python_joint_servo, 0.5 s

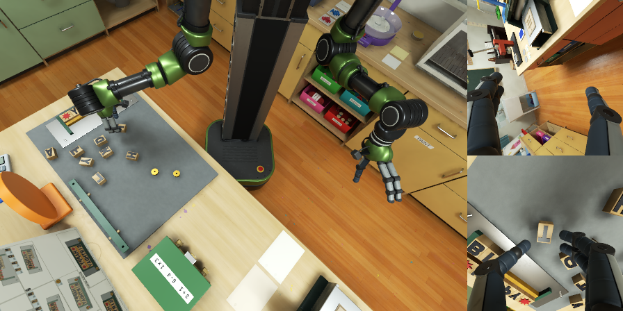R joints 63 2 84 -38 -97 -75, 188 -579 64, 1 0 -100, 98 18 1, 45, tips 0 -32 145, 12 30 147, -12 31 147. L joints 10 -12 124 0 -100 -1, 495 295 251, 77 14 -62, -61 -9 -78, 126, tips 0 75 145, 12 -74 147, -12 -74 147. Torso joints 765. Base. Camera 679 -203 869, -41 10 -91, 2 99 10
right.servo_j([1.106, 0.027, 1.465, -0.656, -1.685, -1.302])
right.gripper.move(0.045)
right.move_thumb(0.000, -0.032, 0.145)
right.move_index(0.012, 0.030, 0.147)
right.move_middle(-0.012, 0.031, 0.147)
left.servo_j([0.177, -0.214, 2.166, -0.007, -1.747, -0.014])
left.gripper.move(0.126)
left.move_thumb(0.000, 0.075, 0.145)
left.move_index(0.012, -0.074, 0.147)
left.move_middle(-0.012, -0.074, 0.147)
torso.move(0.765)
base.move(0.000, 0.000, 0.000)

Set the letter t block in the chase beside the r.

right.servo_j([1.121, -0.133, 1.637, -0.627, -1.161, -1.972])
right.move_index(0.012, 0.031, 0.147)
base.move(0.000, 0.000, -0.001)
